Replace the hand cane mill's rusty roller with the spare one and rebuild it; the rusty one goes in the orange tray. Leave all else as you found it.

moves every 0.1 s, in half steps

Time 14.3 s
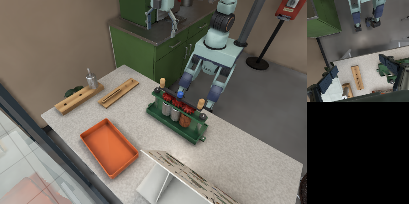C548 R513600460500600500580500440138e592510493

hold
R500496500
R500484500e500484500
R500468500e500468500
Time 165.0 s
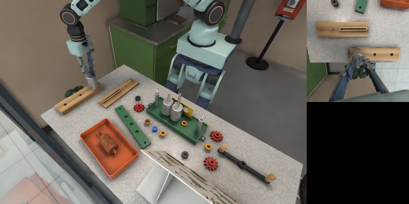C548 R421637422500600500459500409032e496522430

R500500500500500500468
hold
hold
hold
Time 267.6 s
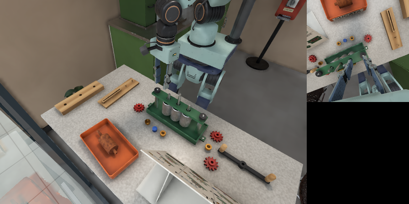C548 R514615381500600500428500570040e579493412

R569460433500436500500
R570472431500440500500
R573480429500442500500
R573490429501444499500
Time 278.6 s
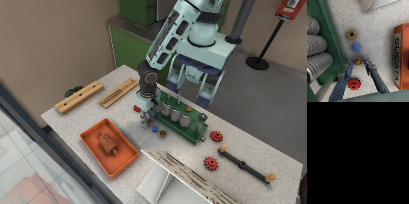C548 R498660364501600500436500423033e544519387

hold
hold
hold
hold
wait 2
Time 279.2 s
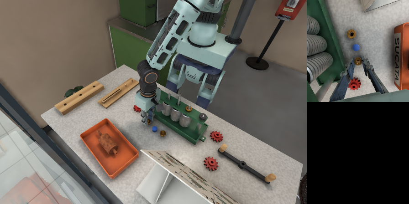C548 R498660364501600500436500423027e544519387

R500492500
R500478500
R503452500
R504428502
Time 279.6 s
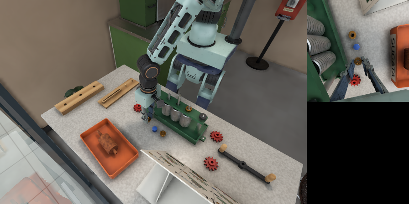C548 R499655364500600500436500423027e546515390

R507412505
R514404509
R522404512
R530408516
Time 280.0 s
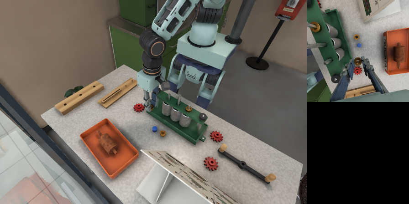C548 R502632366500600499436500423027e555503399

R540414521
R550422528
R563440534e547454570
R570462536
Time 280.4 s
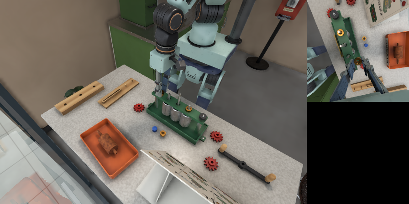C548 R514617373500600499436499423027e565491415

R561490532
R543510523
R522512510
R507504502
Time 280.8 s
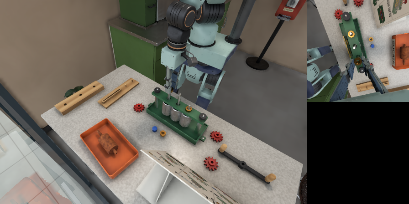C548 R522618377500600500436500423027e568488422

hold
hold
R499504501
R499510501
R500516500
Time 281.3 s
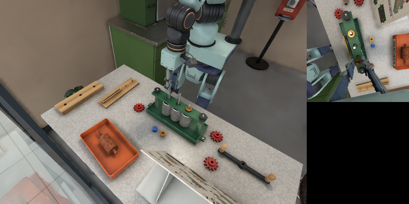C548 R522619377500600500436500423027e568488421

R500520500
hold
R500504500
hold
hold
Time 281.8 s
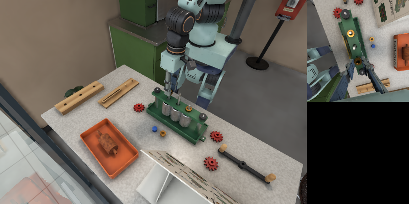C548 R522622377500600500436500423027e568489419

R500514500
R500528500
R500534500
R500534500
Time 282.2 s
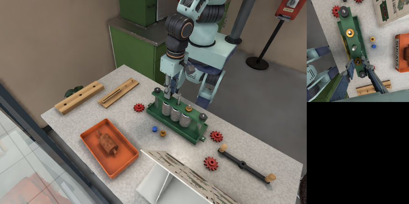C548 R522627377500600500436500423027e567491415

R501528501
R501522501
hold
R500504500
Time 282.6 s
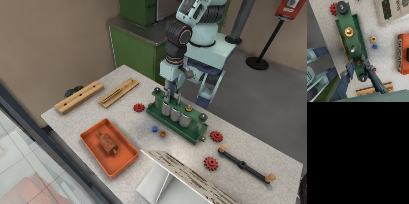C548 R522631377500600500436500423027e566493412

hold
hold
R500504500500500500513
hold
hold
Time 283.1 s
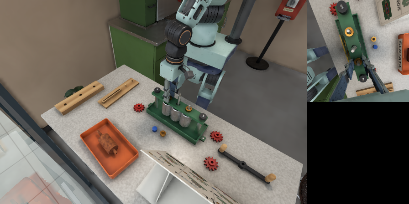C548 R522631377500600500436500423037e565493411

hold
R501490501
R501476501
R500462500
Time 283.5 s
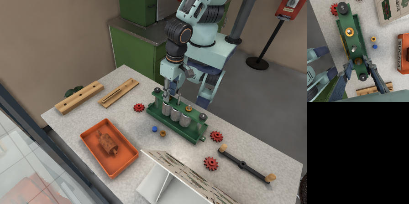C548 R522629377500600500436500423040e566492413

R500454500
R496450487
R492448464
R486462437
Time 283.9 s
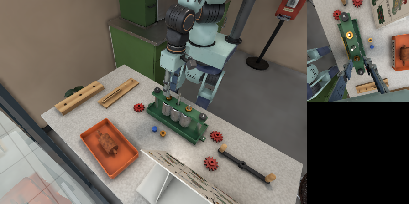C548 R522619375500600500436500423040e568489419

R483488416
R482522408
R484556420
R488582438499500501500
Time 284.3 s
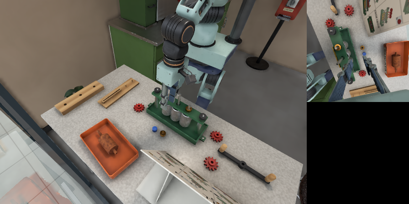C548 R518622355500600501436501423040e567498404

R491598457
R494606473
R495608483e480560442
R498596491
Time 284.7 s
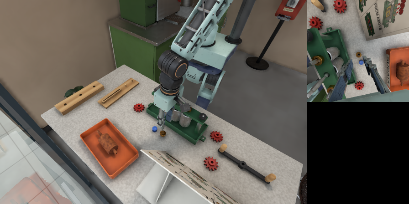C548 R517641349500600501436501423040e563511389

R499578496
R497550500
R499522501
hold
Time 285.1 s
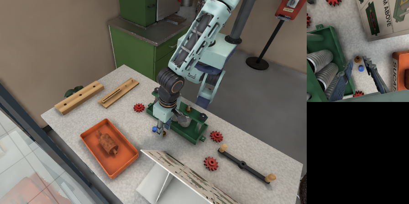C548 R516655348500600500436500423040e560518384

hold
hold
R500516503
R500528503
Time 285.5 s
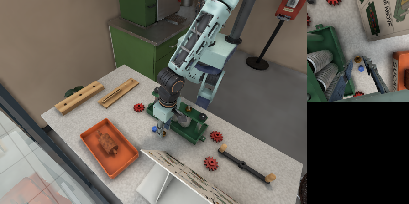C548 R516657348500600500436500423040e559519384

R500526500
R499512499
R499504501
hold
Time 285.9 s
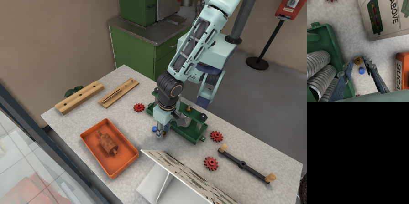C548 R516660348500600500436500423040e558521383

hold
R500500500500500500460
hold
hold
hold
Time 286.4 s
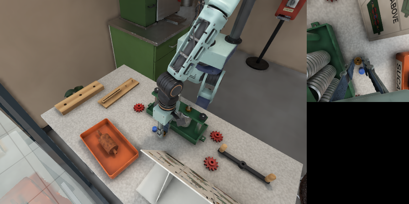C548 R516660348500600500436500423027e558521383

hold
hold
hold
hold
R500492500
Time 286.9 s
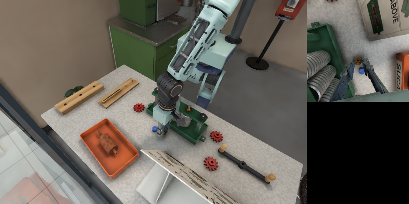C548 R516660348500600500436500423027e558521383

R501478501
R503446503
R504418504
R507400507
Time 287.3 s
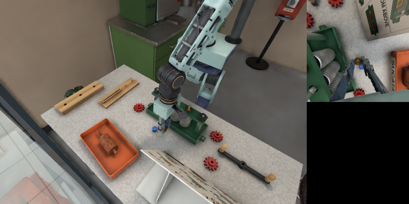C548 R516649349500600499436499423027e561514388

R511396512
R516394518
R521396527
R528402537
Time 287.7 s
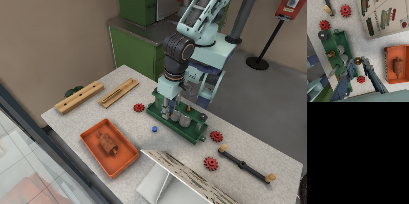C548 R520626353500600499436499423027e568500401

R534408544
R541422555
R546438560
R540472550
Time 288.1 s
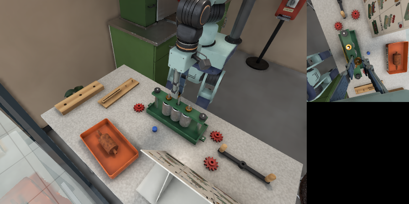C548 R528609364499600499436499423027e572488422

R528502534
R513512515
hold
hold
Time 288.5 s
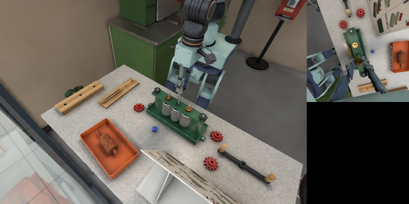C548 R532609369500600500436500423027e572486426

hold
R500504500
R499508501
R499514501
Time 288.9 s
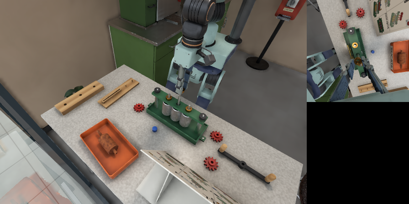C548 R532611369500600500436500423027e572486426

R501518501
R501514501
hold
R500500500
hold
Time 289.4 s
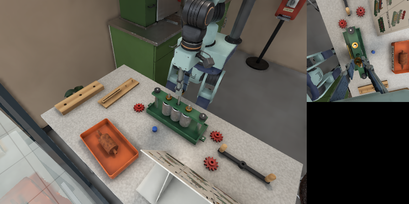C548 R532613369500600500436500423027e572487424

R500502500
R500518500
R500534500
R499542499e505518463
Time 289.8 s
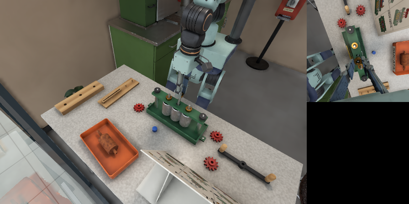C548 R532618369500600500436500423027e572488421

R500546500e503518462
R501546501e499518463
R501544501e496518469
R500538500e494518470
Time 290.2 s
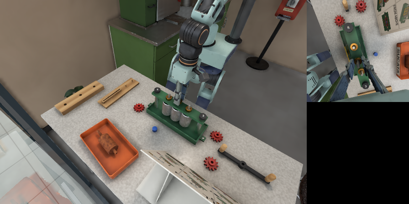C548 R532628369499600500436499423027e572492413

R500530500
R501518501
hold
hold
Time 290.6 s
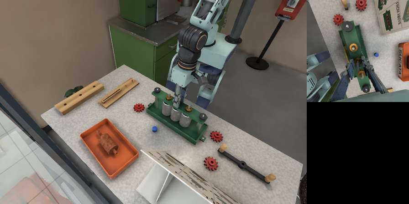C548 R532631369500600500436499423027e572494410

R501504501501500499513
hold
hold
hold
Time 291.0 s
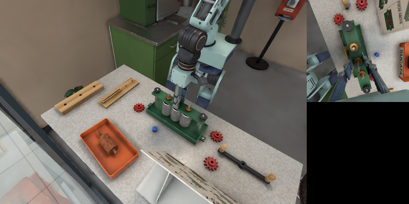C548 R532631369500600500436500423040e572494409

R500488500
R500470500
R500452500
R499440499
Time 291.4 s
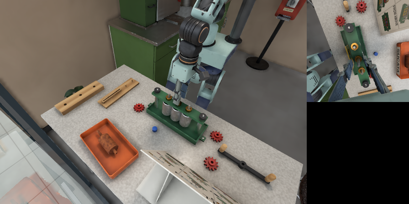C548 R532624369500600500436500423040e572492414

R500438500
R500444500
R505454490500502500503
R516466472500506500503
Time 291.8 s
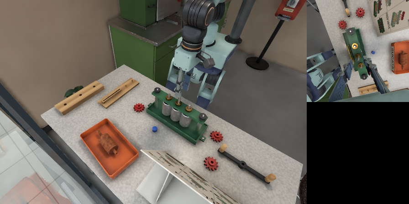C548 R533612367500600500435500424043e573487423

R532486449500510500500
R544508426500512500500
R553524412500512500500
R554534411500510500500
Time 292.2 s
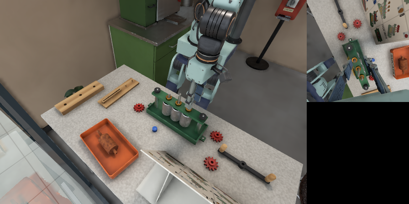C548 R543614351500600500429500430043e578492415

R551540413500510500500
R548546416499508499500
R548552419499508499500e532558437
R548558422497508500500
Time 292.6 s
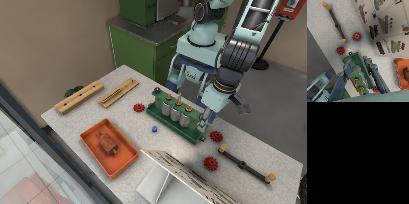C548 R553625333500600501424501435043e585504399

R544566426497508500500
R539574430497510500500
R534582439497510500500
R530588449497508500500
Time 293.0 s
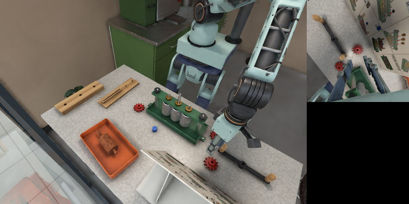C548 R562642319500600501420500440043e590520386

R519584464497506500500
R510574478497506500500
R503548492
R500520497
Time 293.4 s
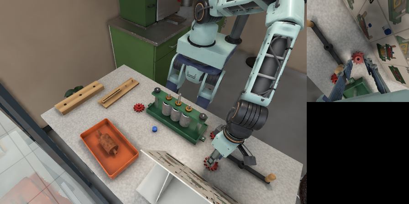C548 R565656315500600500418500443043e591531380

hold
hold
hold
R500514500
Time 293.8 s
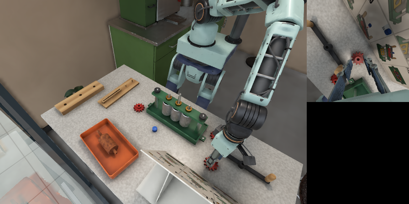C548 R564656315500600500418500443043e591531379

R499528499500502500500
R497526500
R499514501
R501504501
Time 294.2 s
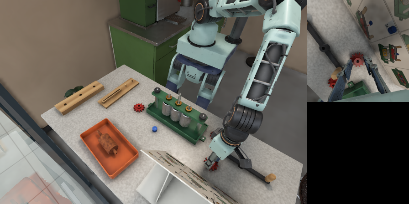C548 R564660315500600500417500444043e590534378

hold
R500500500500500500460
R500500500500500500460
R500500500500500500460
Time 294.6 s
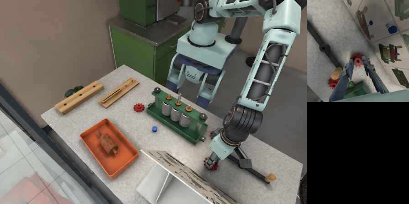C548 R564660315500600500417500444026e590534378

hold
hold
hold
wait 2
R500490500
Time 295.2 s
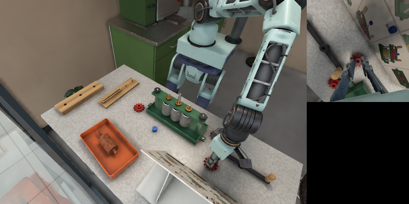C548 R564660315500600500417500444023e590534378

R500476500
R498446504
R494418511
R488400522
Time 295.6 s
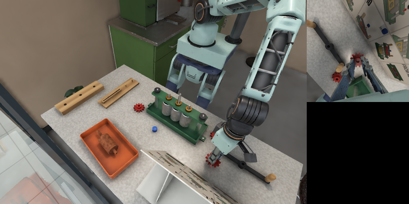C548 R564650316500600499417499444023e590527382

R484398536
R478404550
R471412561
R464424570e491436559
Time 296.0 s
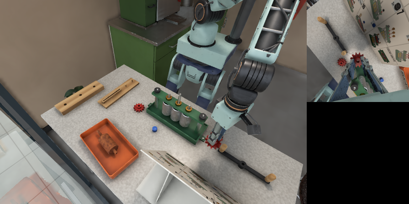C548 R559629326500600499417499444023e589510394

R460432579
R459442586
R454454590503498500500
R454470592
